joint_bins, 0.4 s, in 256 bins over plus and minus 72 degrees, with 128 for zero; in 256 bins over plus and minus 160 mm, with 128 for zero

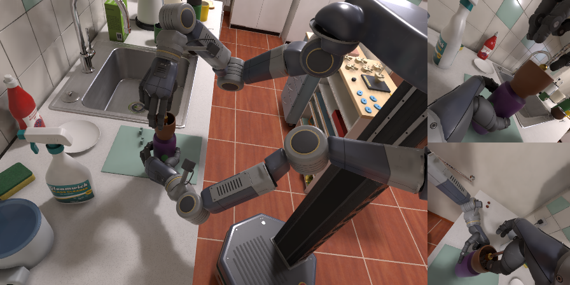R joints 55 56 -40 93 75 -99 -34, 493 -274 243, 7 7 -100, 62 78 9, 65, tips 15 7 124, 24 87 126, 7 87 125, -10 40 66, -21 39 59. L joints -51 66 113 35 -3 -67 -40, 484 -288 93, -49 -84 -24, -86 50 0, 60, tips 15 -9 124, 23 -83 125, 7 -84 125, -10 -43 56, -22 -42 51. Torso joints 699. Base. Camera 661 214 720, -39 -56 -73, -89 43 14

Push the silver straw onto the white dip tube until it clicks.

128 129 129 128 129 127 129 143 128 134 128 128 125 128 128 124 128 128 128 128 128 128 128 128 128 128 128 128 128 128 120 128 128 128 128 128 128 128 128 128 128 128 128 128 128 128 128 128 128 128
